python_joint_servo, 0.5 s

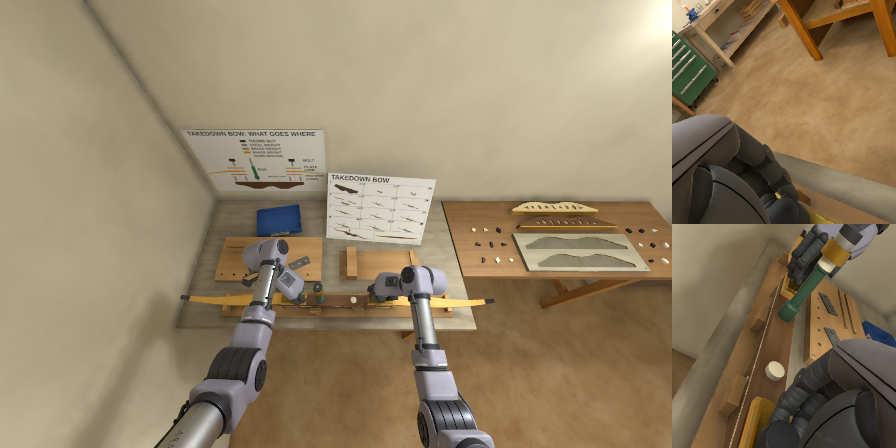R joints 12 -2 81 34 -85 -77, 461 -159 113, -1 -1 -100, 23 97 -1, 24, tips 14 28 124, 22 67 125, 5 66 124, -11 40 59, -27 38 54. L joints 29 -5 55 27 -103 -121, 464 153 113, 1 0 -100, 58 82 1, 24, tips 16 -28 124, 22 -67 125, 5 -66 125, -11 -40 60, -27 -37 54. Torso joints 719. Base. Head 0 58. Camera 229 0 968, 53 0 -85, 0 -100 0
right.servo_j([0.213, -0.027, 1.405, 0.595, -1.477, -1.351])
right.gripper.move(0.024)
right.move_thumb(0.014, 0.028, 0.124)
right.move_index(0.022, 0.067, 0.125)
right.move_middle(0.005, 0.066, 0.124)
right.move_ring(-0.011, 0.040, 0.059)
right.move_little(-0.027, 0.038, 0.054)
left.servo_j([0.504, -0.086, 0.954, 0.470, -1.797, -2.105])
left.gripper.move(0.024)
left.move_thumb(0.016, -0.028, 0.124)
left.move_index(0.022, -0.067, 0.125)
left.move_middle(0.005, -0.066, 0.125)
left.move_ring(-0.011, -0.040, 0.060)
left.move_little(-0.027, -0.037, 0.054)
torso.move(0.719)
base.move(0.000, 0.000, 0.000)
head.move(0.000, 1.011)

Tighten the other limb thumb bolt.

right.servo_j([0.039, -0.108, 1.583, 0.352, -1.158, -0.825])
right.gripper.move(0.027)
right.move_thumb(0.015, 0.027, 0.124)
right.move_index(0.022, 0.069, 0.125)
right.move_middle(0.005, 0.067, 0.124)
right.move_ring(-0.011, 0.040, 0.060)
right.move_little(-0.027, 0.038, 0.055)
left.servo_j([0.720, -0.174, 0.506, 0.169, -1.812, -2.656])
left.gripper.move(0.027)
left.move_thumb(0.016, -0.026, 0.124)
left.move_index(0.022, -0.069, 0.125)
left.move_middle(0.005, -0.067, 0.125)
left.move_ring(-0.011, -0.040, 0.061)
left.move_little(-0.027, -0.037, 0.055)
